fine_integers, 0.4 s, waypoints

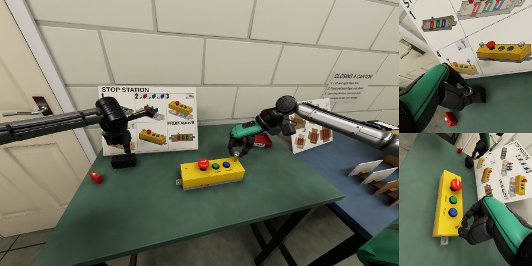R 450 -315 978, 1 0 -100, 54 84 1, 7, tips 15 32 124, 16 62 125, 6 45 63, -10 43 55, -22 42 50. L 622 69 957, 0 0 -100, -96 -28 0, 8, tips 17 -31 125, 15 -62 126, 6 -45 63, -10 -43 56, -22 -41 51. Base. Camera 152 -34 1298, 78 -33 -53, -36 -93 5
45025,-31510,97803,8861,30071,92,679,1546,3160,12375,1558,6209,12536,631,4470,6254,-996,4344,5549,-2194,4196,5040,62154,6916,95666,-25167,18778,85,784,1650,-3056,12458,1530,-6204,12552,616,-4477,6295,-990,-4344,5561,-2165,-4148,5074,0,0,0

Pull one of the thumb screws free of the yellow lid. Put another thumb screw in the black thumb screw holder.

45014,-31503,97824,8861,30070,92,0,1739,5342,11597,1939,3943,11639,628,4481,6260,-1008,4370,5539,-2137,4155,5058,62207,6919,94631,-25162,18777,82,0,1695,-4536,11987,1787,-4766,12051,610,-4477,6309,-1029,-4305,5570,-2123,-4148,5077,3,-5,0
